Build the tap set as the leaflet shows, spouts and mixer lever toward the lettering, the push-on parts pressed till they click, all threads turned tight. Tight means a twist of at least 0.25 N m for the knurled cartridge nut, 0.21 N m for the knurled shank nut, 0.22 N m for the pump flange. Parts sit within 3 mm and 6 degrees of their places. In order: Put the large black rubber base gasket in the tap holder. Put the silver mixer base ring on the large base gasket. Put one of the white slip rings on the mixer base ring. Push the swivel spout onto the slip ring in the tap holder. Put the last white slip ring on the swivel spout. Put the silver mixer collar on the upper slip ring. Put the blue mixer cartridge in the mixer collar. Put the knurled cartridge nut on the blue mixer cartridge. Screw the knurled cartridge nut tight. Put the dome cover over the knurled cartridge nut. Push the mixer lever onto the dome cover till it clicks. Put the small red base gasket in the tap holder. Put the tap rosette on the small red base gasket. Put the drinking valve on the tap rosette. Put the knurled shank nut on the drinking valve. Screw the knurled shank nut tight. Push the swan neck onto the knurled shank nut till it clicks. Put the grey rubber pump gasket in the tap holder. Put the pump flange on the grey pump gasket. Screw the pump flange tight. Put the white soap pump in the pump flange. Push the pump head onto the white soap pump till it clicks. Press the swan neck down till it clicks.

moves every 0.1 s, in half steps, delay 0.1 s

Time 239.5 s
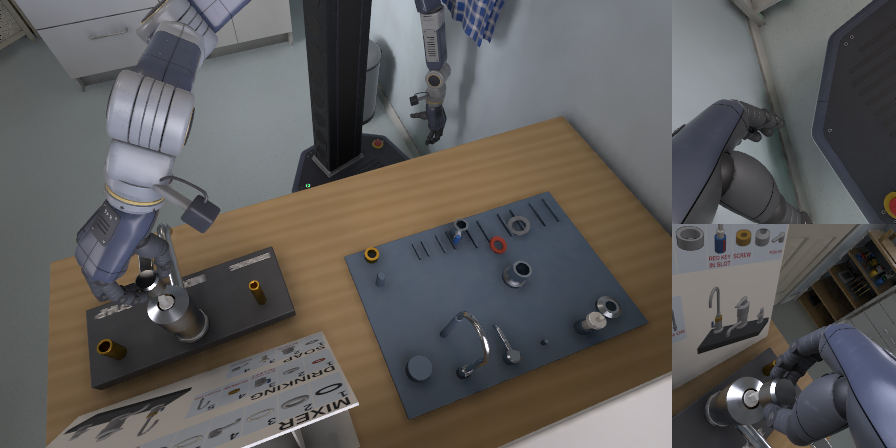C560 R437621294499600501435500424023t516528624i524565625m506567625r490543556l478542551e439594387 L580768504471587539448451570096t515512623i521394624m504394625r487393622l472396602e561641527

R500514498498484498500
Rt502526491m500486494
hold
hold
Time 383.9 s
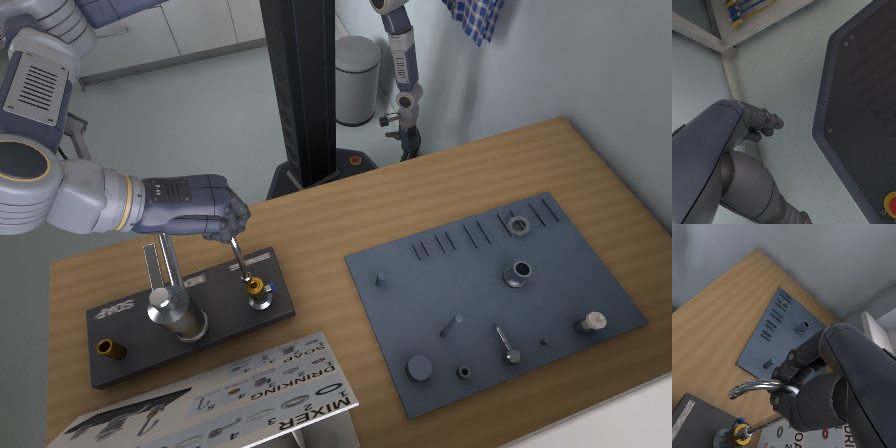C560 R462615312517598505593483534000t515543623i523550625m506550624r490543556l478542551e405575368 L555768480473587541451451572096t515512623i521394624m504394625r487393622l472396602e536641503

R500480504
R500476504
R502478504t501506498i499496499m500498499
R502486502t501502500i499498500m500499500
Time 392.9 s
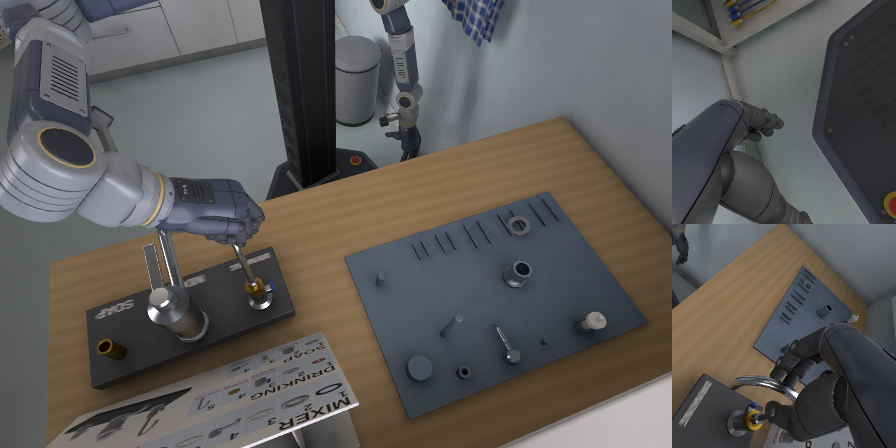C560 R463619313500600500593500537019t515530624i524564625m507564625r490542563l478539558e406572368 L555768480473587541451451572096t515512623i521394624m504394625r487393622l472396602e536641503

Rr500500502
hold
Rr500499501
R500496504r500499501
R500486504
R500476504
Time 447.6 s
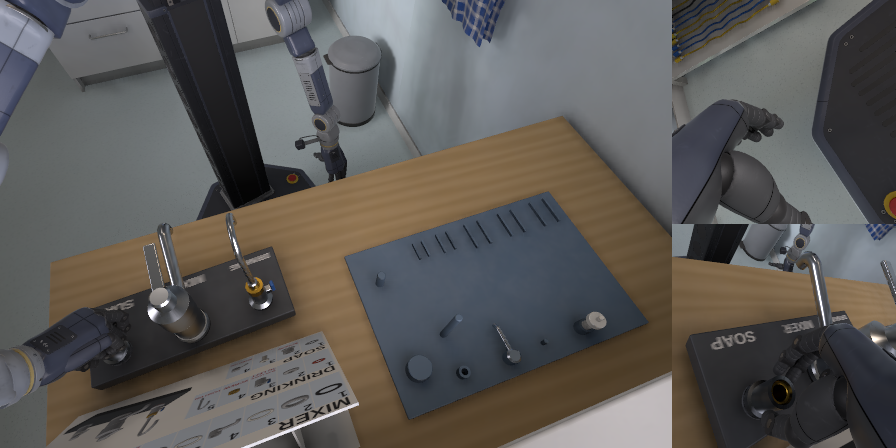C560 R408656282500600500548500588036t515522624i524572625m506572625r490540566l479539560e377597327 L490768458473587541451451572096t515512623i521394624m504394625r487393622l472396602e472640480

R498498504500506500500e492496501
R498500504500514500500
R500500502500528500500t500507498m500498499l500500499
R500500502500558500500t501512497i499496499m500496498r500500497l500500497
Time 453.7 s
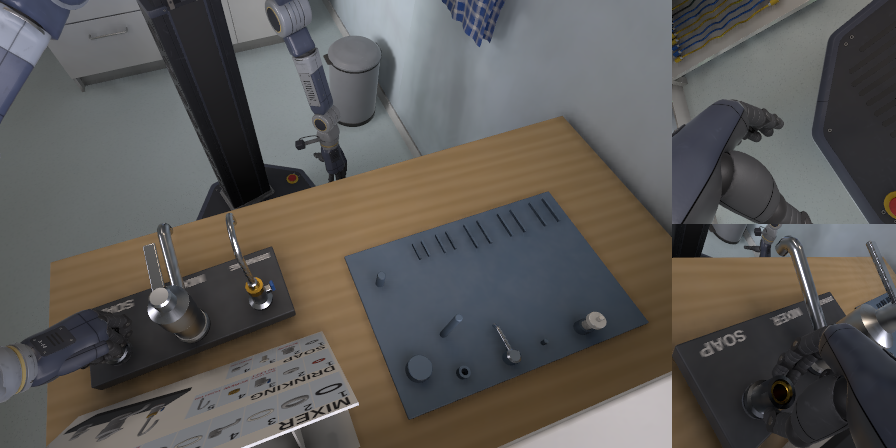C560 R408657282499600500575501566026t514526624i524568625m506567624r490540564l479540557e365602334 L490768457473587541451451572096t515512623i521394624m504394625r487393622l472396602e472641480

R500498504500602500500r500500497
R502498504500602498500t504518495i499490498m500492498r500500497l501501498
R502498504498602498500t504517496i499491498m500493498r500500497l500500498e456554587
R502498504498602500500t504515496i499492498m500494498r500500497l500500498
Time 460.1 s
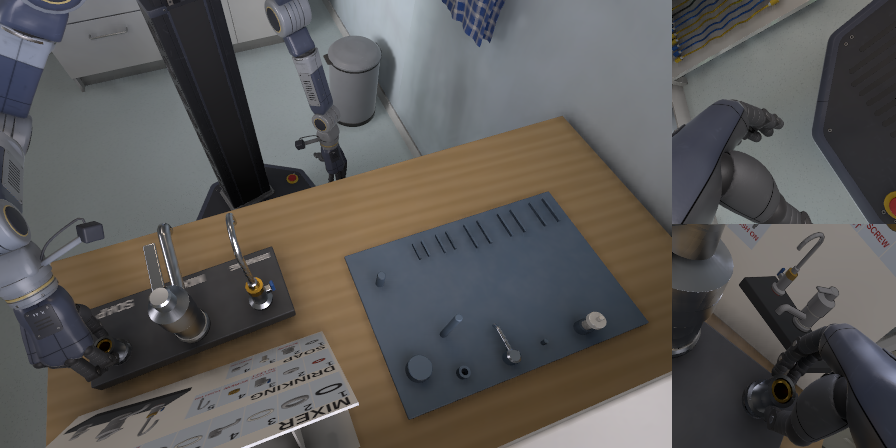C560 R407657282500600500518500402027t515527624i524568625m506568625r490542557l478541552e355627368 L490768458473587541451451572096t515512623i521394624m504394625r487393622l472396602e472641480

R504500502500602502500e558524472
R502500502498602502500t503510498l500500499
R502498502498602502500t503509498i499495499e563500444
R502500500500604502500t503508498i499496499m500497499
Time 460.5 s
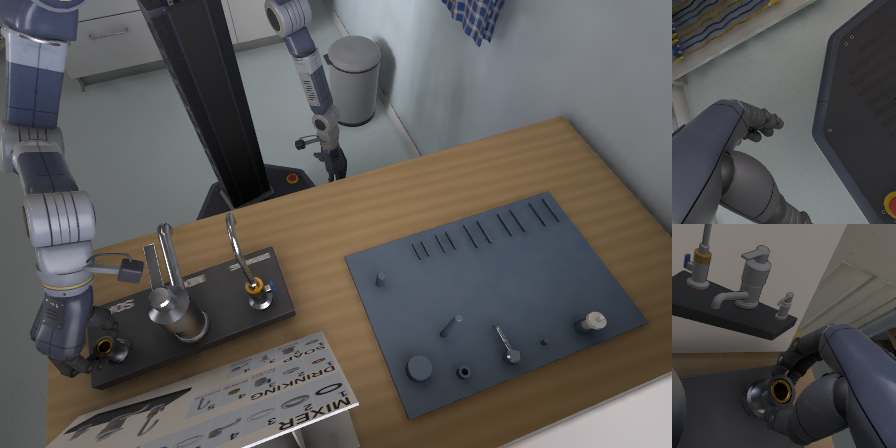C560 R407657282500600500452500413026t515526624i524568625m506567625r490543556l478542551e368631359 L490768458473587541451451572096t515512623i521394624m504394625r487393622l472396602e472640480

R502500500500598502500t502506498i499497499m500498499e566484435
R502498502498562502500t503507499l501500501
R502498502498524502500t503508498r500500501
Rt503511498i500495499m500496499
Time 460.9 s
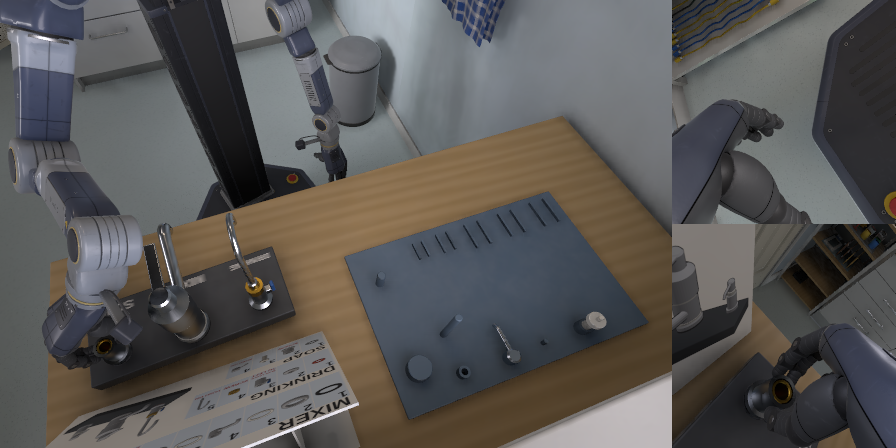C560 R408657282500600499416499445027t514526624i523568625m506568625r490543557l479541551e377629351 L490768457473587541451451572096t515512623i521394624m504394625r487393622l472396602e472641480

Rt503512498i500494499m500495499r499500500
R500498500t502510498r500500499
R500498500500498500500t501503499i499498499m500498499
R500498500500494500500t500499500i499501500m500501500r501500500
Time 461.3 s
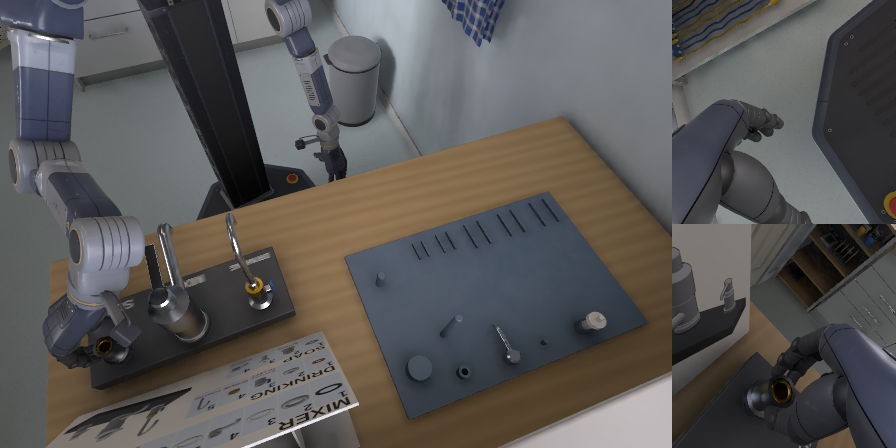C560 R408657282499600499417499445027t514526624i524568625m506567625r490543557l479541552e377628351 L490768458473587541451451572096t515512623i521394624m504394625r487393622l472396602e472641480

R500498500500486500500t500498500i500503500m500503500
R500498502500474500500t500497500i500503500m500504500
R500500502500446500500e459508534
R498500504502416500500
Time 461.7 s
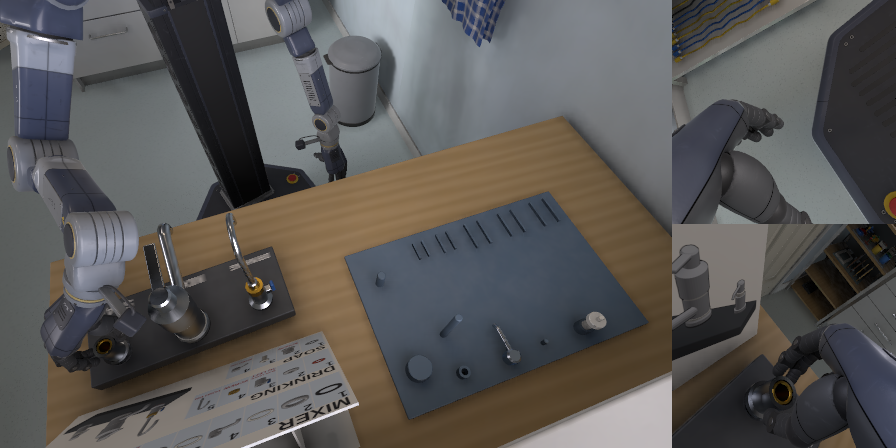C560 R408657282500600499432499426033t514523624i523571625m506571625r491543557l479541552e373630355 L490768458473587541451451572096t515512623i521394624m504394625r487393622l472396602e472640480

R498498504500402500500t501499500r499499502l500498502e437508560
R500498502500398500500r500497504l501497503
R500498502500398500500i500501500m500501500r500498506l500499505e440488544
R500498502500398498500t500499500r500500504l500500504
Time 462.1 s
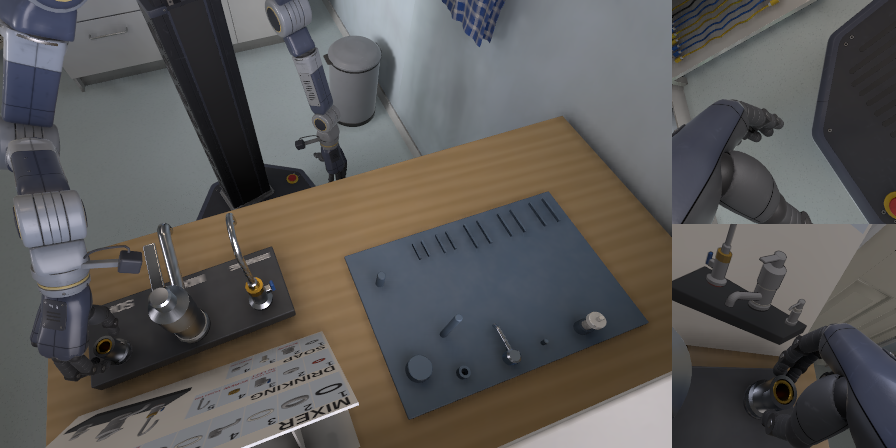C560 R408657282499600500512500401035t515522624i523572625m506572625r491540562l479539556e359629366 L490768458473587541451451572096t515512623i521394624m504394625r487393622l472396602e472640480

R498498502500400498500r499500504l500500502
R498498502500402498500l500500502
R498498502500404498500r500500502
R498498500500404498500l500500502
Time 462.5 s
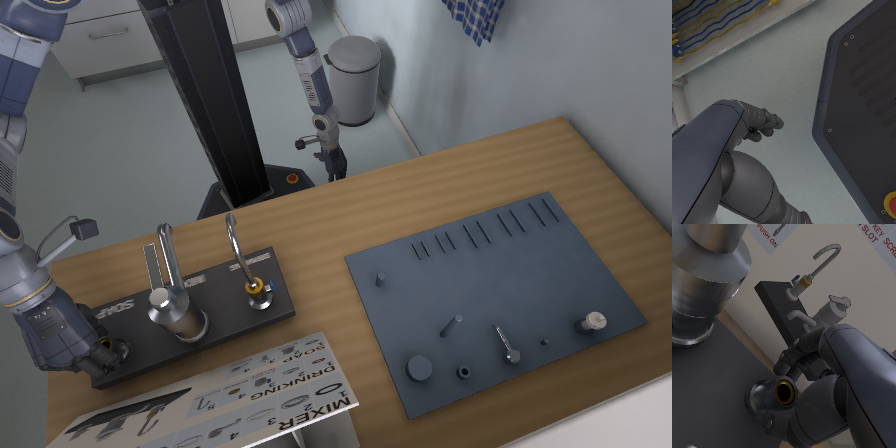C560 R408657282499600500570500429036t515521624i523572625m506572625r490540565l478539558e349621364 L490768458473587541451451572096t515512623i521394624m504394625r487393622l472396602e472640480

R500498500500402498500r500500501
R500496500502400500500
R500496500500398500500
R502496502500398498500e542446416
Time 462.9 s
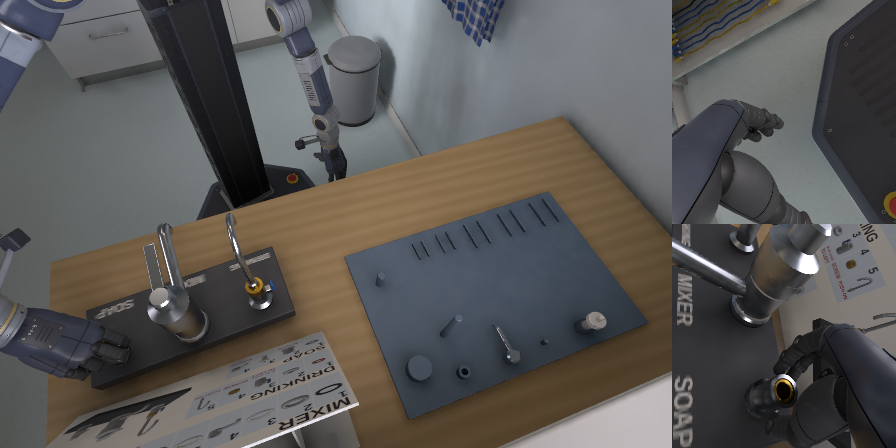C560 R407657282499600500600501497036t515521624i523572625m506572625r490540566l478539559e352611349 L490768457473587541451451572096t515512623i521394624m504394625r487393622l472396602e472640480

R502498502500398500500
R500498502500398500500
R500498504500398500500
R502496502500400500500
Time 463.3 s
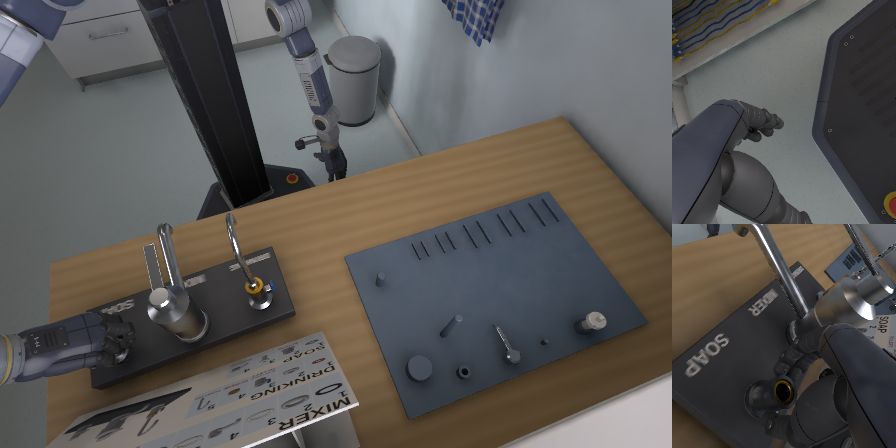C560 R407657282501600500573500569036t515521624i523572625m506572625r490540566l478539559e367599332 L490768457473587541451451572096t515512623i521394624m504394625r487393622l472396602e472640480

R500496502500430502500
R500498504500472502500
hold
hold
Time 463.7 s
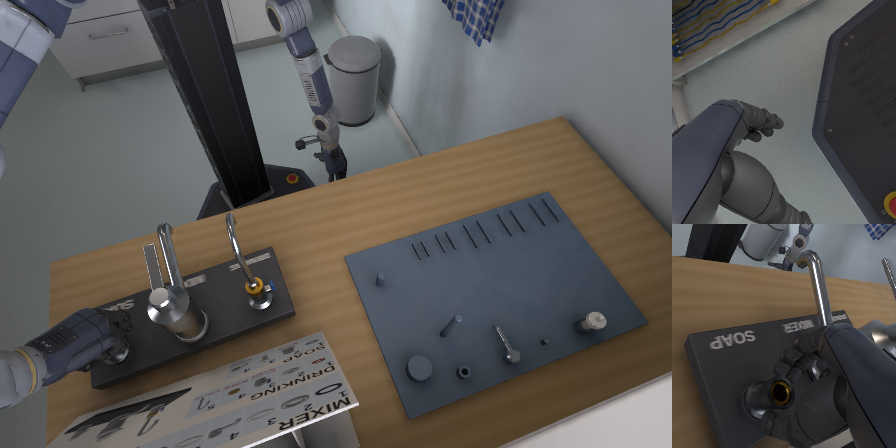C560 R408657282500600500548499588036t515521624i523572625m506572625r490540566l478539559e376596327 L490768458473587541451451572096t515512623i521394624m504394625r487393622l472396602e472640480

hold
hold
R500498502t500505500i500496500m500496500
R500498502500504500500
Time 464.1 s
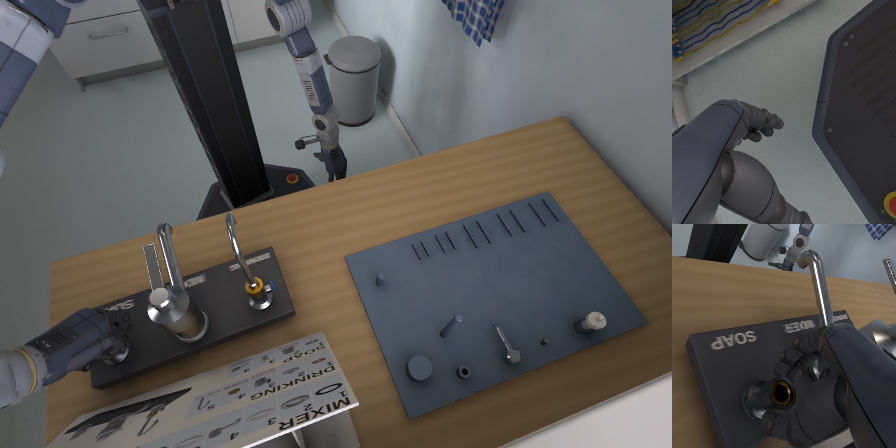C560 R408657282500600500548500588035t515522624i523572625m506572625r490540566l478539559e376596327 L490768458473587541451451572096t515512623i521394624m504394625r487393622l472396602e472640480

R500498502500514500500i500496500m500496500e484496505
R500498504498530500500i501500500m501500500
R498498502498558500500t501511497i500497499m500497499r500500498l501500498
R500500502500586500500t502519495i499493498m500494497r500500497
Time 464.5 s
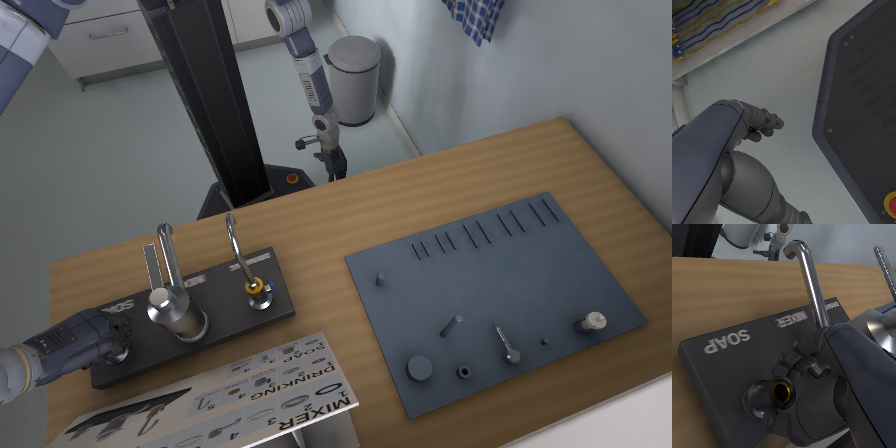C560 R408657282500600500569500573028t514525624i524568625m507568625r490540566l479539559e369598331 L490768457473587541451451572096t515512623i521394624m504394625r487393622l472396602e472641480

R500498504500600500500t503518495m499493497l501500497
R500496504500602498500t503518495i499491498m500492498r500500497e423552580
R500496502498602498500r500500497l501500498
R502496502498602500500l501500498
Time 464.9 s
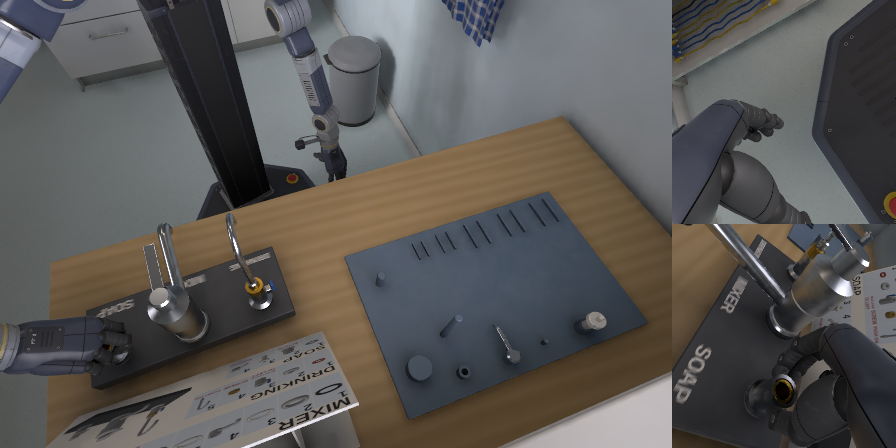C560 R407657282499600500600501505025t513528624i524567625m506567625r490540562l479539556e353609347 L490768457473587541451451572096t515512623i521394624m504394625r487393622l472396602e471641480

R502498504498602500500t504516496i498492498r500500497l500500498e463544580
R502498502498602498500t503514497i498493499m499494498l500500498
R502498502500600498500t503512497i499494499m499495498r500501497l500500498
R502498502500598500500t503511498i499495499m500496499l500501498
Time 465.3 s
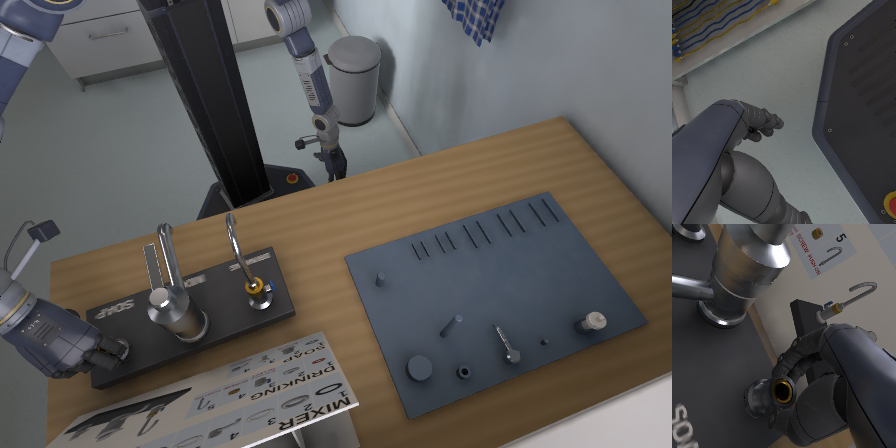C560 R407657282500600500574500433026t514527624i524567625m506567625r490540559l479539553e348619363 L490768458473587541451451572096t515512623i521394624m504394625r487393622l472396602e471641480

R502498502500596500500t503509498i499497499m500497499r500501498
R502498502498596500500t502507498i499498499m500498499r500501498l500501499
R502498502498598502500t502506499l500501499
R502498500500602502500r499502499e558524472
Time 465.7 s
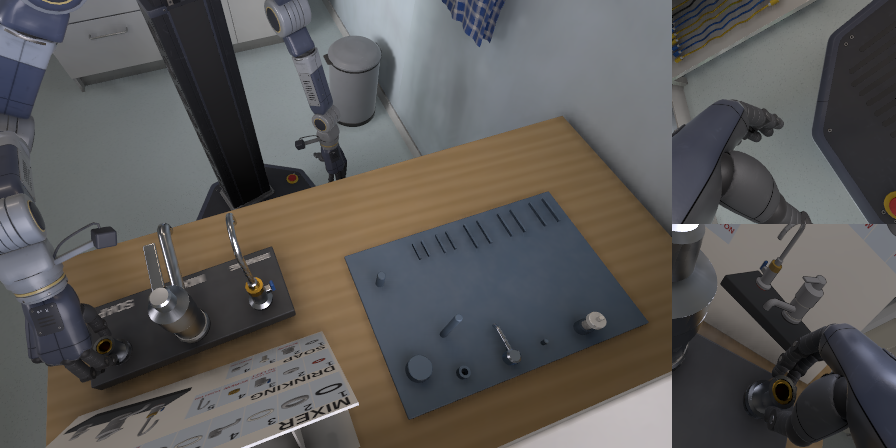C560 R408657282501600500500500400027t514526624i523568625m506567625r490542556l478541551e356628366 L490768458473587541451451572096t515512623i521394624m504394625r487393622l472396602e471641480

R502498500500602502500t503509498i500496499m500497499l500501500
R500498502500602502500t503512497i500495499m500496499e565502444
R500498502500604502500t503513497
R500498500500600502500i499495499m500495499
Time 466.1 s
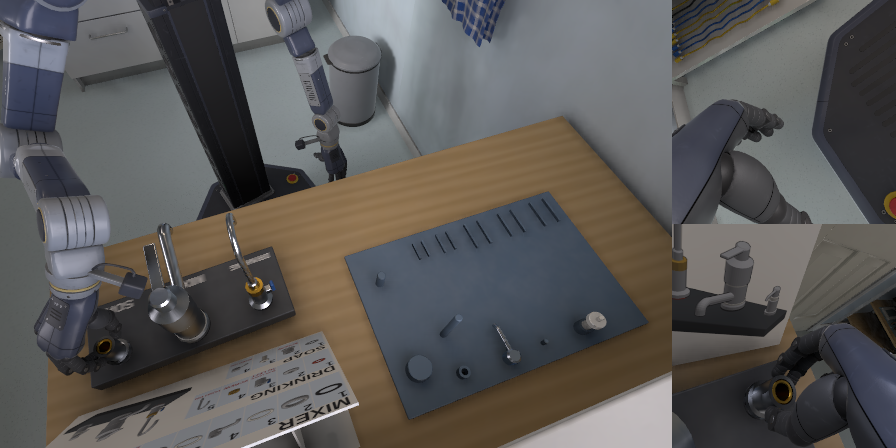C560 R408657282501600499430500429026t513527624i524567625m506567625r490543556l478542551e370629355 L490768458473587541451451572096t515512623i521394624m504394625r487393622l472396602e472640480

R500498500500566502500t503511498e548486453
R500498502500526502500m500496499
Rt504510498i499496499
Rt504509498m500497499
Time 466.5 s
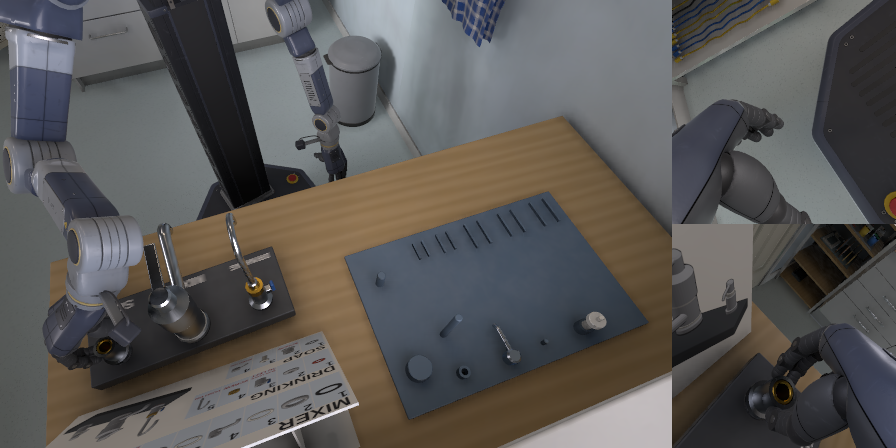C560 R408657282500600499417500445026t513526624i524567625m506567625r489543556l478542551e376628350 L490768458473587541451451572096t515512623i521394624m504394625r487393622l472396602e472641480

R500498502502500502500t503507499i499497500
Rt501503500i500499500m500499500
R500498500500496500500t499500500i501500500m500501500
R500498502500488500500t500498500i500502500m500502500
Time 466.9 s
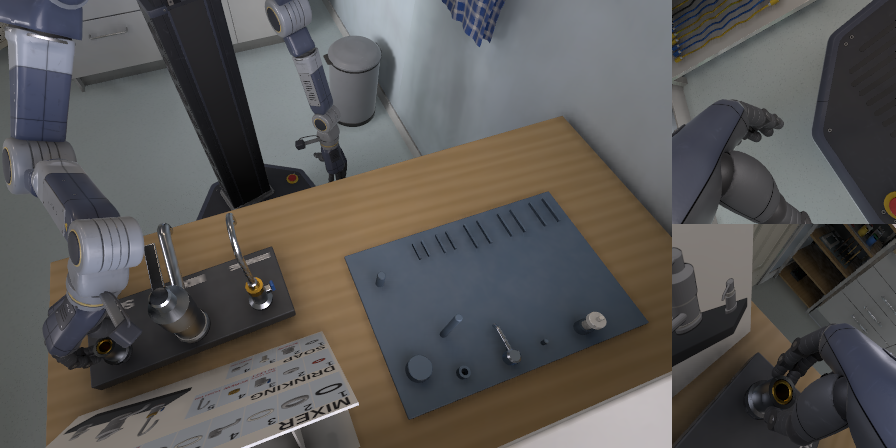C560 R408657282500600499417500444028t513525625i524568625m506568625r489543556l478542551e376627350 L490768458473587541451451572096t515512623i521394624m504394625r487393622l472396602e472641480

R500498502500476500500t500497500i500503500m500503500
R498500502500448500500i500504500m500503500
R498500502500418500500i500501500e440510550
R498498504500402500500t501498500i500501500r500499502l500499502
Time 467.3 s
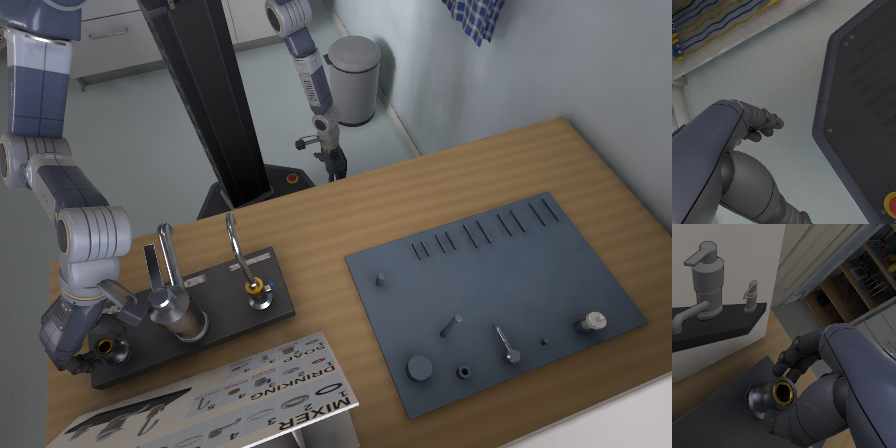C560 R408657282500600500445500416034t513523625i524571625m506571625r489543556l478542551e368629357 L490768457473587541451451572096t515512623i521394624m504394625r487393622l472396602e472641480

R498498504500398500500l501498503e435496554
R500498502500398500500r500498506l500499502
R500498502500400500500t501500500r500499504l501498503
R500498502500400498500l501498503e443460509
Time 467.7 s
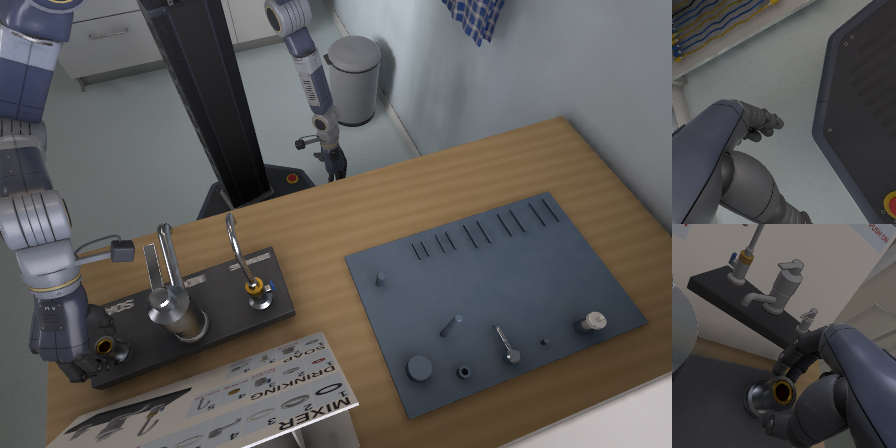C560 R408657282499600500529500404035t514521625i524572625m506572625r490541562l478539555e355626366 L490768458473587541451451572096t515512623i521394624m504394625r487393622l472396602e472641480

R498498500500402498500r500500502l501498503
R498498500500404498500i500501500r500500502l500500502
R498498500500404498500r500500502l500500502
R500498500502402498500r500500502
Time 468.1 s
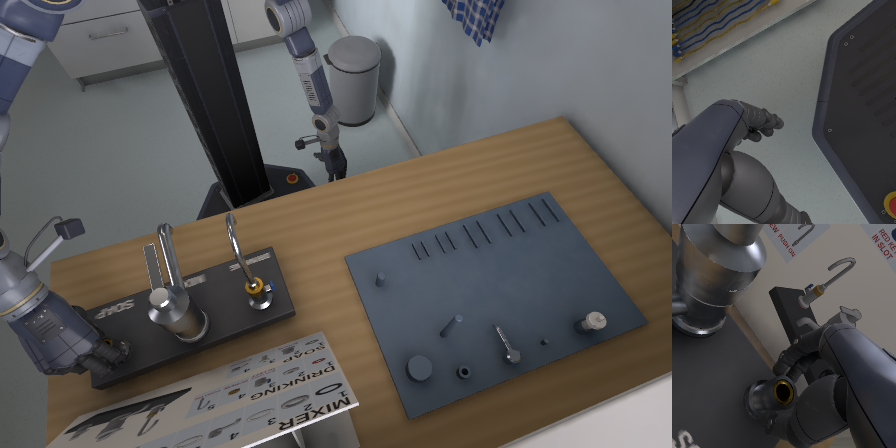C560 R407657282499600500581500441036t515521625i524572625m506572625r490541564l478538558e347616361 L490768458473587541451451572096t515512623i521394624m504394625r487393622l472396602e472641480

R502496502502400500500l501501501
R502496502500398500500r500500502l501501501
R500498502500398498500
R500498502500398498500r500499501l500500501e558446416
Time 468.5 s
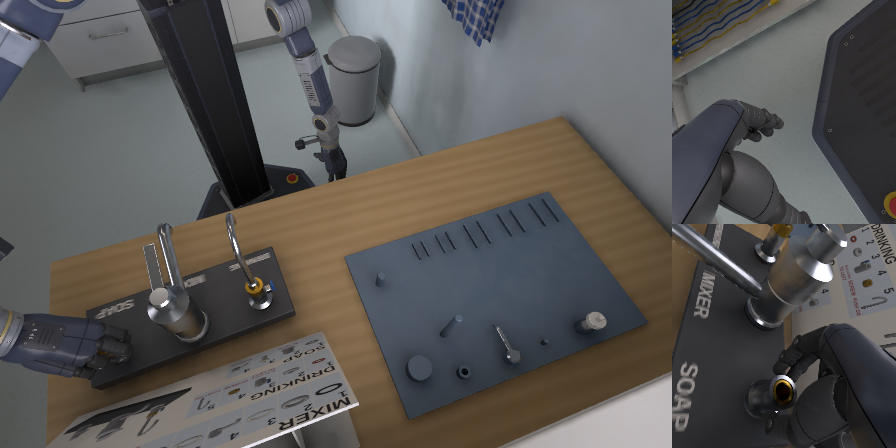C560 R407657282500600500599500515036t515521625i524573625m506572625r490541566l479539559e354607345 L490768457473587541451451572096t515512623i521394624m504394625r487393622l472396602e472641480

R502496502500398500500
R500496502500400500500
R500498502500400502500
R500498502500426502500
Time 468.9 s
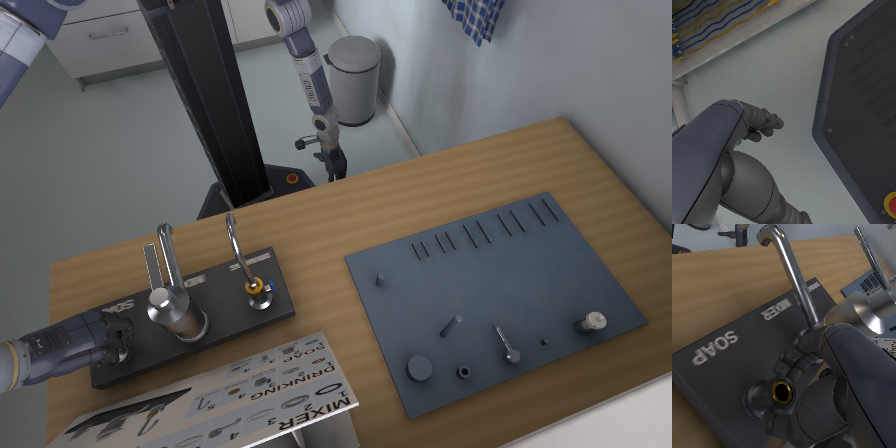C560 R408657282500600500560499580036t515522625i524573625m506572625r490540566l479539560e372596329 L490768457473587541451451572096t515512623i521394624m504394625r487393622l472396602e472641480

R500496502500468500500
hold
R498500502498498502500
hold
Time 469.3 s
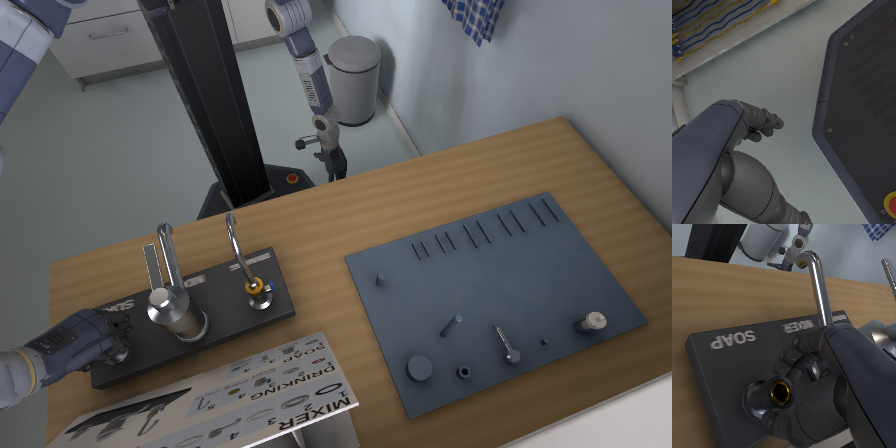C560 R407657282500600500548500588036t515522625i524573625m506572625r490540566l479539560e376595327 L490768458473587541451451572096t515512623i521394624m504394625r487393622l472396602e472640480

Rt500502500i500499500m501499500
R500498502500502500500t500505500i500495500m501495500
R500498504500504500500
R498498504500512500500t500502500i500499500m500499500
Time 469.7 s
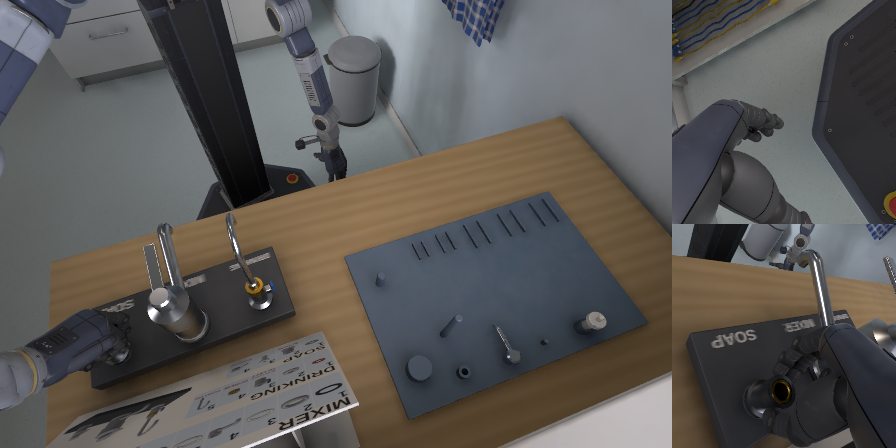C560 R408657282500600500549500587029t515525625i524569625m507568625r490540566l479539560e376595327 L490768457473587541451451572096t515512623i521394624m504394625r487393622l472396602e472641480

R498498502500520500500t501508498i499498499m499498499r500500498l500500499
R500500502498544500500t502514497i499495499m499495498r500500497l501500497e454512520
R500500504498578500500t502513497i499494499
R499498506500596500500t502513497i499494499m500494498r500500497l501501497
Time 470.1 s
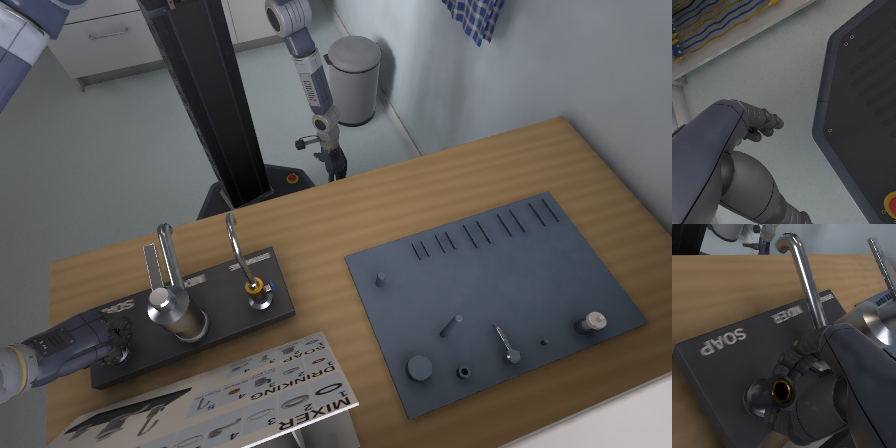C560 R408657281499600500576501565026t514527624i524568625m506567625r490540564l479539557e366599332 L490768457473587541451451572096t515512623i521394624m504394625r487393622l472396602e472641480

R499498506500602498500t502512497r500500497l501501497e419550576
R500498504500602498500t503511498m500495499r500500497
R502498504500602500500t503510498i500496499m500496499r500500497l500500498
R502498504498602500500t503509498r500501497l500500498e454544583
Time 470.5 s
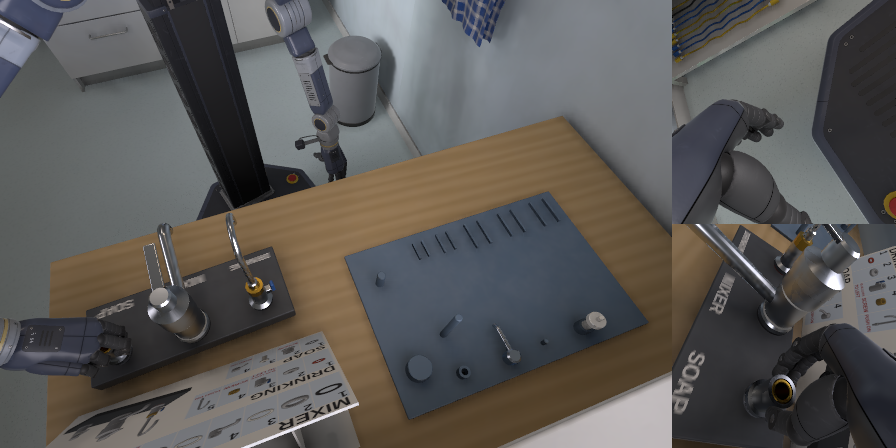C560 R407657282499600501599501483026t513527624i524568625m506567625r490540560l479540554e351610350 L490768458473587541451451572096t515512623i521394624m504394625r487393622l472396602e472640480

R502498504498602498500t503508498i500497499m500497499l500500498
R502498504498600498500t503506499i499498500r500501498l500501499
R502498504500596500500m500498499r500501499
R502498504500594500500m500497499r500502499l500501500
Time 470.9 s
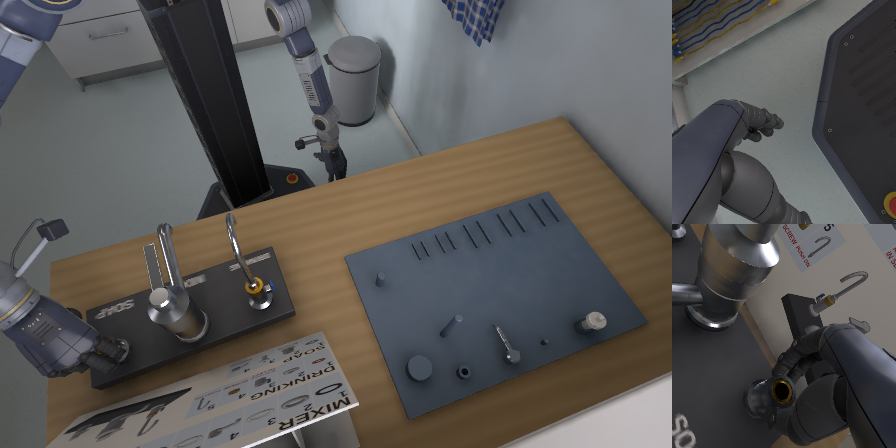C560 R407657282500600501568501426027t514526624i523569625m506568625r490541558l479540552e347617363 L490768458473587541451451572096t515512623i521394624m504394625r487393622l472396602e472641480

R504498504498596500500i500497499
R504498504498598500500t503505499m500497499r500501500
R504498502498600500500e557536485
R502498502498602502500t503506499r500500501l500500501
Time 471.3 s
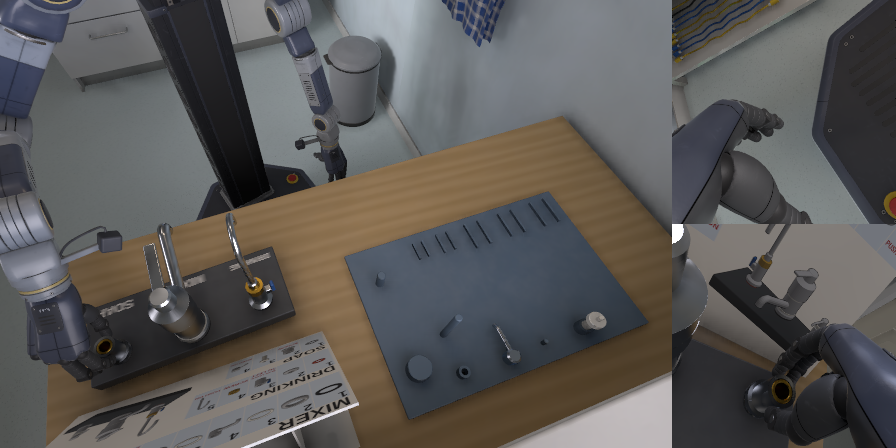C560 R407657282501600500500500400027t514526624i524568625m506568625r490542558l478541552e356626365 L490768458473587541451451572096t515512623i521394624m504394625r487393622l472396602e472641480

R502498502500602502500t503508498e567512447
R502498500500602502500t503509498i499497499m500497499r500500499l500500499
R502498500498602502500e574492435
R502498502498586502500t503510498i499496499m500496499
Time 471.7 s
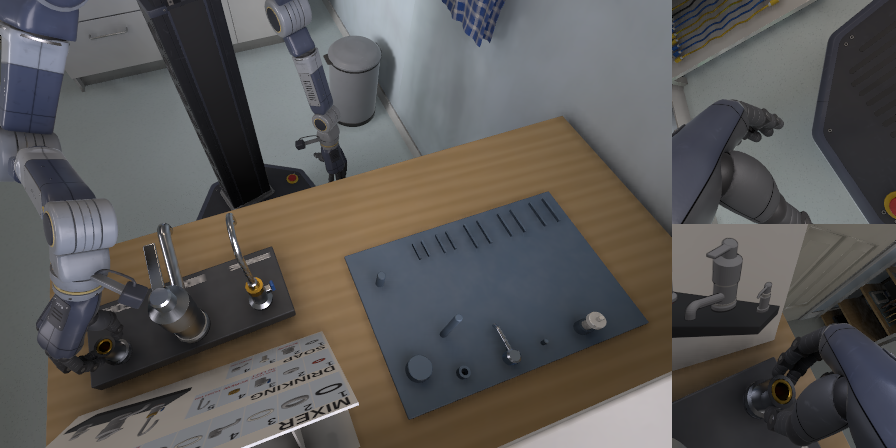C560 R407657282501600500430500429027t514526624i523568625m506567625r490542557l478541552e371628353 L490768458473587541451451572096t515512623i521394624m504394625r487393622l472396602e472641480

R502498502500546502500t503511498r499501499l500501499
R500498500500514502500m500495499
hold
Rt503510498m500496499r500500499
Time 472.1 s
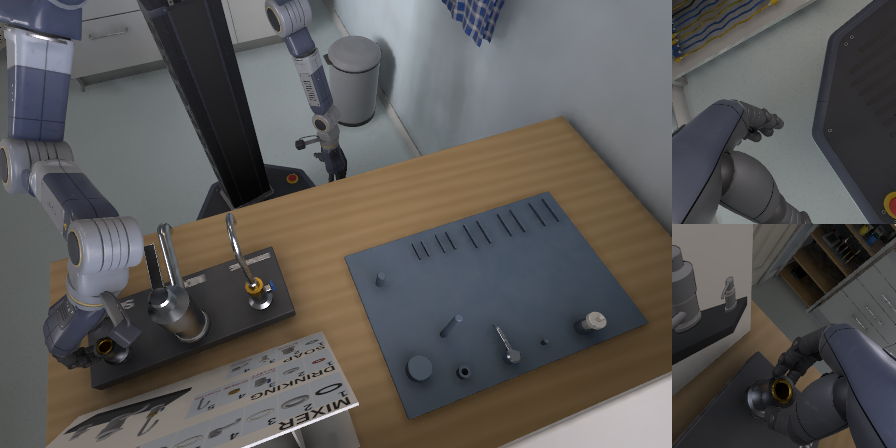C560 R408657282500600500416500445026t514527624i523568625m506567625r490543557l478542551e375627349 L490768458473587541451451572096t515512623i521394624m504394625r487393622l472396602e472641480

Rt502506499i500497500m500498499
R500498500500498500500t500501500i500499500m500499500r500500501
R500498500500492500500t500499500i500501500m500501500r500500501
R500498502500482500500t500498500i500503500m500503500
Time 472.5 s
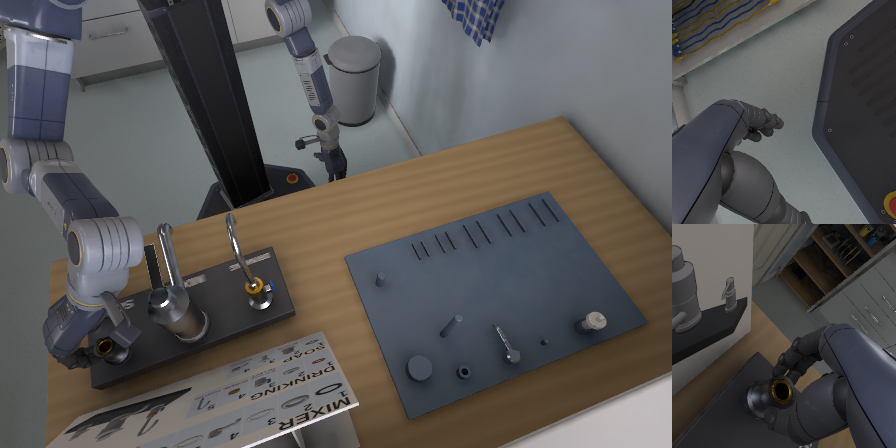C560 R408657282500600500418500443029t513525625i523569625m506568625r490543557l478542551e375627350 L490768458473587541451451572096t515512623i521394624m504394625r487393622l472396602e472641480

R500498502500464500500t500497500i500504500m500504500
R500498502500432500500e447506539
R498500504500408500500t500497500i500499500l500499501
R498498504500400500500t501498500i500499500r500498503l501498503e429500559
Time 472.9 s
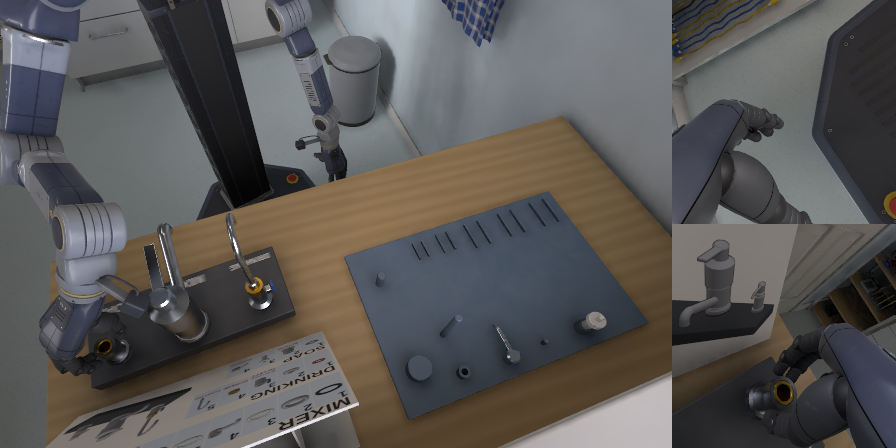C560 R408657282500600500453500411035t513522625i523572625m506572625r490543557l478542551e365628358 L490768457473587541451451572096t515512623i521394624m504394625r487393622l472396602e472641480

R500498502500398500500r500499503l501497504
R500498502500398500500t501500500i500501500r500497504l501499505e435476538
R500498502500400498500r500499506
R498498502500404498500l500500502
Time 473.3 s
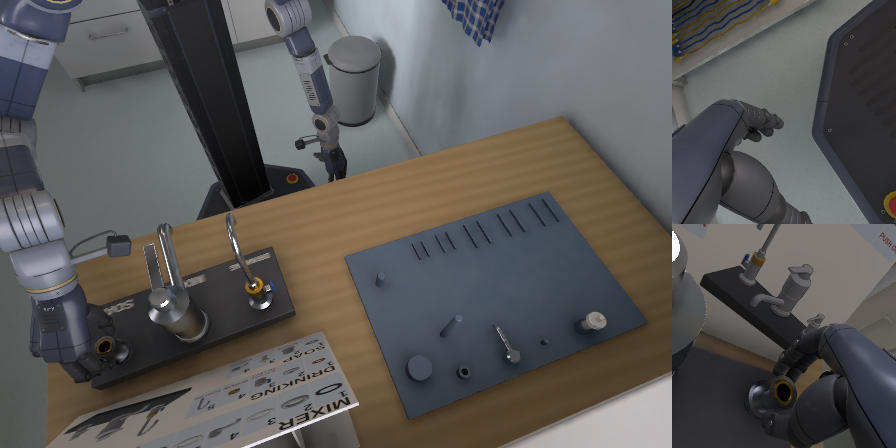C560 R408657282499600500529501404036t514521625i523572625m506572625r490540562l478540557e351623366 L490768458473587541451451572096t515512623i521394624m504394625r487393622l472396602e472640480

R498498502500406498500l500500502
R498498500500408498500r500500502
R500498500500408498500l501500502
R502496500500404498500
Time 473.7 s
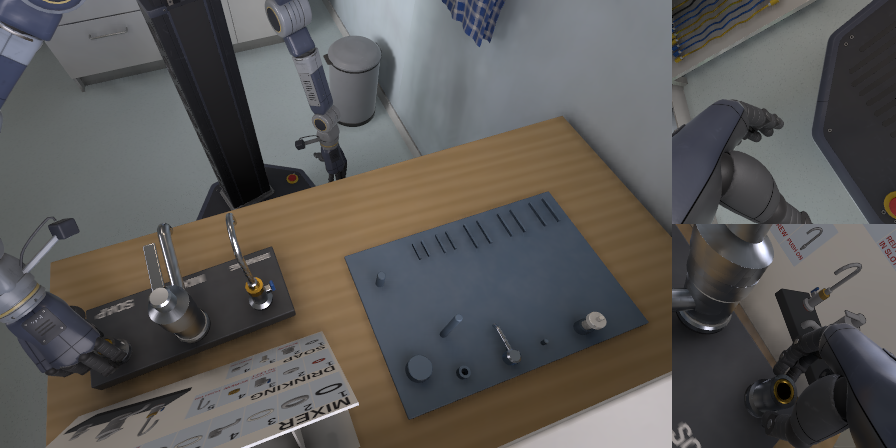C560 R407657282499600500584501446036t514521625i523572625m506572625r490540566l478539559e346614360 L490768458473587541451451572096t515512623i521394624m504394625r487393622l472396602e472640480

R502496500500400498500
R500498502500398500500e538454418
R500498502500398500500
R500496502500398500500
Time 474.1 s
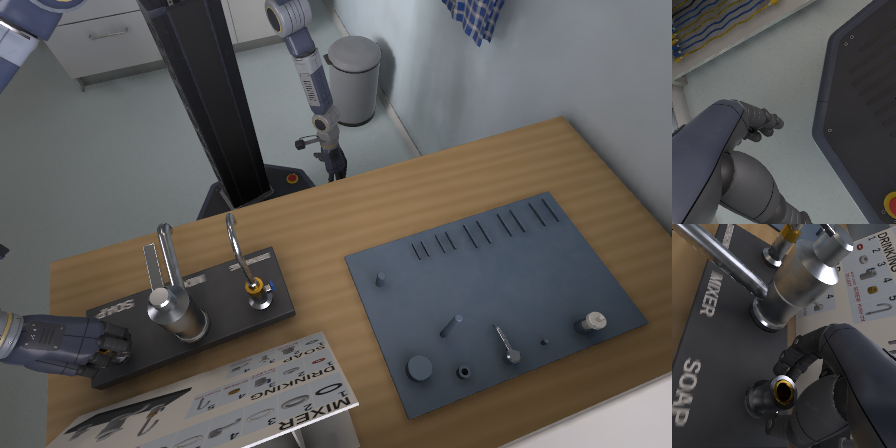C560 R407657282500600500598500521036t514521625i523572625m506572625r490540566l479539559e354605343 L490768457473587541451451572096t515512623i521394624m504394625r487393622l472396602e472640480

R502496502500398500500
R502498502500400500500
R500498502500404502500e593452441
R500496502500438502500
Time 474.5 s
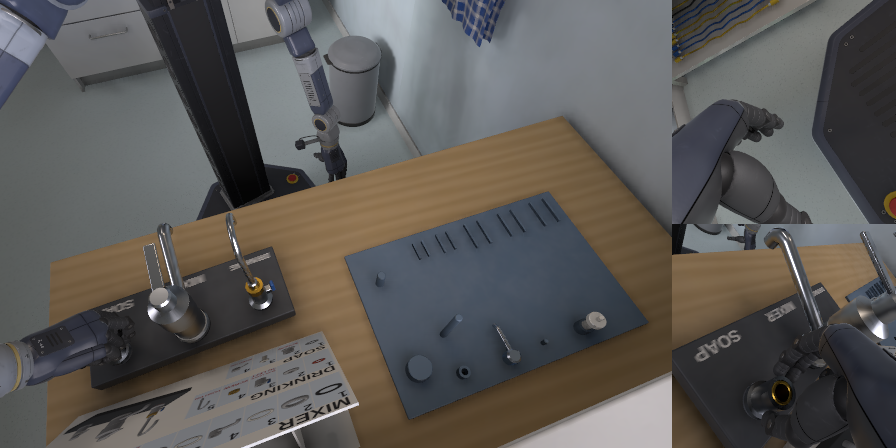C560 R408657282501600500552499586036t514521625i523572625m506572625r490540566l479539559e373595328 L490768457473587541451451572096t515512623i521394624m504394625r487393622l472396602e472641480

R498496502500478502500
hold
hold
hold
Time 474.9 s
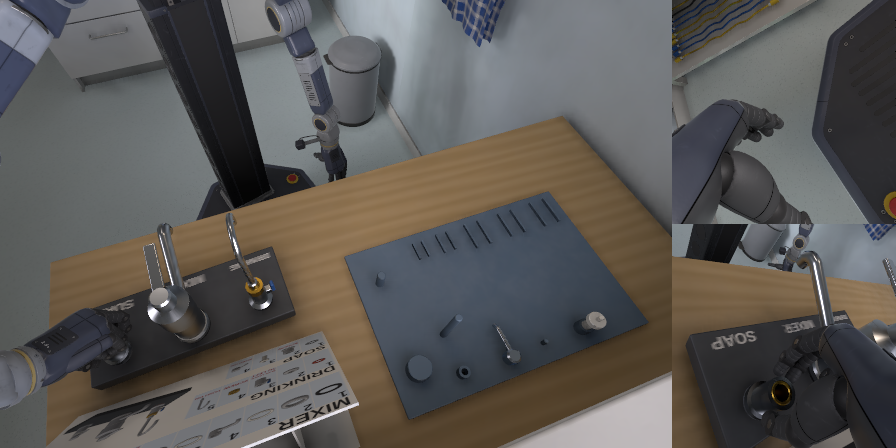C560 R407657282500600501548499588036t515521625i523572625m506572625r490540566l479539559e376594327 L490768458473587541451451572096t515512623i521394624m504394625r487393622l472396602e472641480

hold
Rt500505500i500496500m500495500
R500500504498504500500
R500498504498514500500i500496500
